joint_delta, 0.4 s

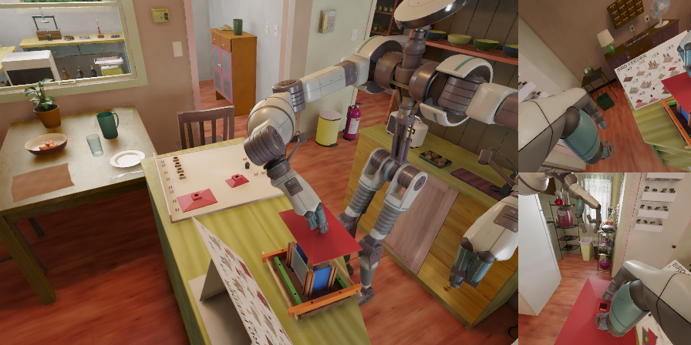R joints 92 -3 -78 52 114 -71 -22, 683 323 262, -44 8 -89, 18 98 0, 16, tips 22 34 153, 23 85 155, 9 56 79. L joints 110 93 -89 105 -103 66 -154, 579 633 347, 0 0 -100, -98 -20 0, 15, tips 21 -33 153, 23 -83 155, 8 -54 93. Torso joints 553. Base. Camera 1108 766 822, -40 -72 -56, -88 47 2

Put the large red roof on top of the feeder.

R507504467501531518489485t503526492i504475493m500500500 L499500499499500499500499t500500500i500501500m500500500 B500500500
